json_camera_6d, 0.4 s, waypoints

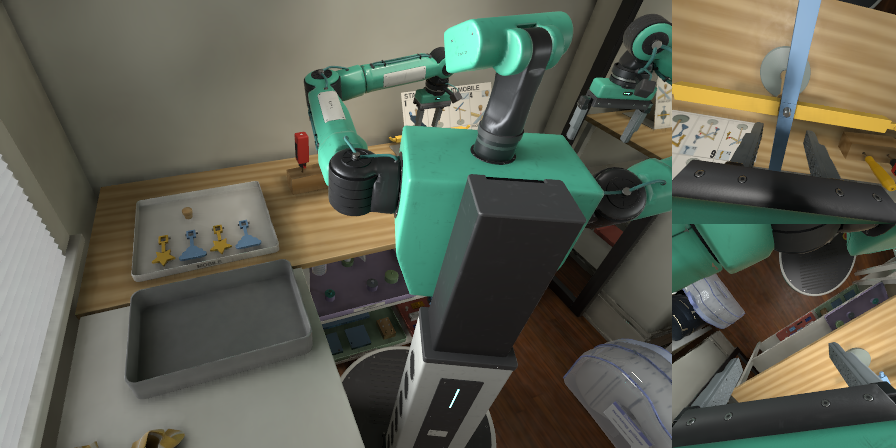R 601 -204 892, -2 75 66, -100 -7 5, 110. L 301 -330 1301, -6 70 71, -95 19 -26, 52. Base. Camera 890, 2 -75 -66
{"right": {"position": [0.601, -0.204, 0.892], "rotation": [-0.087, 0.656, -0.749, -0.996, -0.071, 0.054], "gripper": 0.110}, "left": {"position": [0.301, -0.330, 1.301], "rotation": [0.316, 0.692, -0.649, -0.947, 0.187, -0.263], "gripper": 0.052}, "base": [0.000, 0.000, 0.000]}

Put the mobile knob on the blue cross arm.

{"right": {"position": [0.601, -0.204, 0.892], "rotation": [-0.087, 0.656, -0.749, -0.996, -0.071, 0.054], "gripper": 0.110}, "left": {"position": [0.246, -0.347, 1.272], "rotation": [0.404, 0.669, -0.624, -0.912, 0.246, -0.328], "gripper": 0.052}, "base": [0.000, 0.000, 0.000]}
